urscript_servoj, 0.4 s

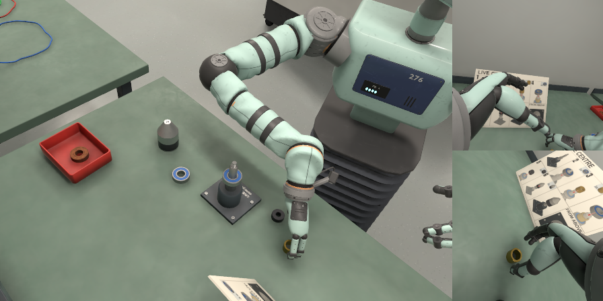R joints 80 51 -73 108 71 -75 81, 535 -74 46, 0 0 -100, 93 37 0, 56, tips 13 5 105, 20 73 105, 5 74 105. L joints 70 53 -18 102 101 -76 91, 563 97 348, 0 -84 -55, -100 5 -8, 81, tips 13 10 103, 18 -89 104, 3 -89 105. Torso joints 222. Base. Camera 993 -79 806, -61 -25 -75, -46 88 8
servoj([1.4003, 0.8957, -1.2756, 1.8868, 1.2470, -1.3020, 1.4224]) # right
rq_move(77) # right
set_thumb([0.013, 0.005, 0.105]) # right
set_index([0.020, 0.073, 0.105]) # right
set_middle([0.005, 0.074, 0.105]) # right
servoj([1.2214, 0.9198, -0.3150, 1.7796, 1.7576, -1.3346, 1.5811]) # left
rq_move(0) # left
set_thumb([0.013, 0.010, 0.103]) # left
set_index([0.018, -0.089, 0.104]) # left
set_middle([0.003, -0.089, 0.105]) # left
set_torso([0.222])
set_base([0.000, 0.000, 0.0000])

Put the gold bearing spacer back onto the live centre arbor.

servoj([1.3912, 0.8953, -1.2771, 1.8846, 1.2360, -1.2952, 1.4194]) # right
rq_move(85) # right
set_thumb([0.013, 0.007, 0.105]) # right
set_index([0.020, 0.071, 0.105]) # right
set_middle([0.005, 0.071, 0.105]) # right
